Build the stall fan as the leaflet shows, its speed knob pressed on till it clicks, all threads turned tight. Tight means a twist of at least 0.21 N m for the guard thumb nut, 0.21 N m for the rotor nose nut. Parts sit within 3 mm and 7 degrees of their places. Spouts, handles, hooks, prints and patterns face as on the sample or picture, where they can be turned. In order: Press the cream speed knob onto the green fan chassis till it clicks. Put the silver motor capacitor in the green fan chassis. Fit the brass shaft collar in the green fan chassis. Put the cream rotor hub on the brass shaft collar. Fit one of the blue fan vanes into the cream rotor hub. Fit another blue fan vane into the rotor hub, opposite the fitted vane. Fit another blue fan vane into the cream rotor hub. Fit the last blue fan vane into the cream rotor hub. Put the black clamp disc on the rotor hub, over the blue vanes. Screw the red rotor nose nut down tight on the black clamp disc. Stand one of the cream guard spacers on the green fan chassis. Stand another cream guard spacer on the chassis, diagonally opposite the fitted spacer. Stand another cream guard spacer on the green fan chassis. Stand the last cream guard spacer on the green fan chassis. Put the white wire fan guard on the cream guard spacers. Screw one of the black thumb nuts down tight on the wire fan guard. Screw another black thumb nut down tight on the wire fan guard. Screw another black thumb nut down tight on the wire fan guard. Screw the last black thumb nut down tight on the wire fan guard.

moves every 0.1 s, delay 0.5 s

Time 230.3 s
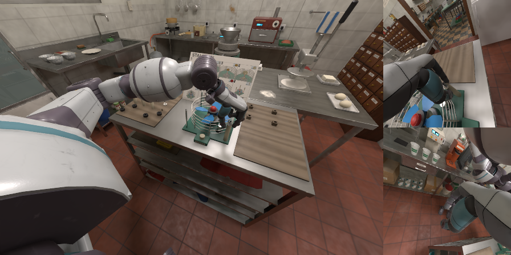C545 R658554234501600500423500436035t521530653i530586655m506586655e630489156 L541595351503600501400503491016t521468653i523419655m509444582e402566362 E545545

Lm500499502
Lm500499502
hold
L500495500
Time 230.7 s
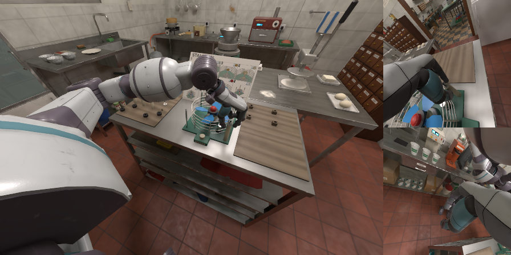C545 R658554234501600500423500436035t521530653i530586655m506586655e630489156 L541595351503600501400503491014t521467653i523417655m509447590e402566362 E545545

L500486500
L496476502t500502500i500498500
L490470507
L478474516
L465486525
L456495531
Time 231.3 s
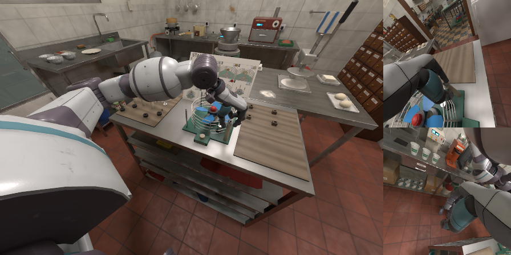C545 R658554234501600500423500436035t521530653i530586655m506586655e630489156 L541594351503600501400503491014t521467653i523417655m509446592e402565362 E545545

L454499532499500501500
L454499532
L455499532
L455499532
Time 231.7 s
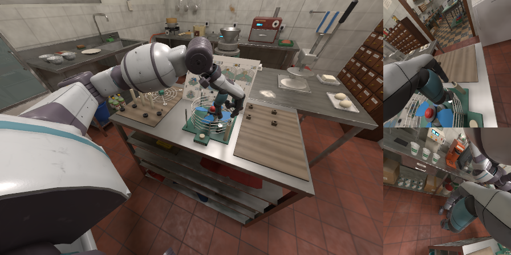C545 R658554234500600500423500436035t521530653i530586655m506586655e630489156 L534583356503600501400503491017t521468653i523416655m509446593e398560361 E545545

L454499532
L454499532500499501500e474467475
L454499532e481473478
L455498533
